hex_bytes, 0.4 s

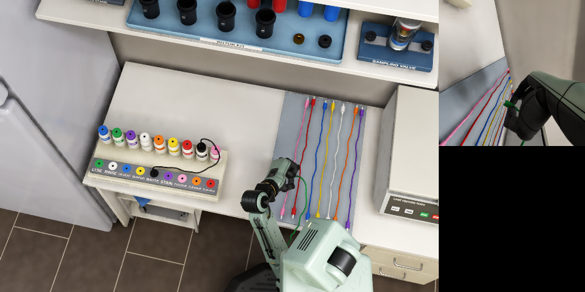R 237 1670 626, 70 71 8, 4 -15 99, 0, tips 23 42 128, 24 68 131, 8 54 76, -14 52 68. Base. Camera 2530, -2 91 41, 100 2 0

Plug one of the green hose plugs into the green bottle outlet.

9195D563658A58E416FFF800800800800800800800800800800800800800800800
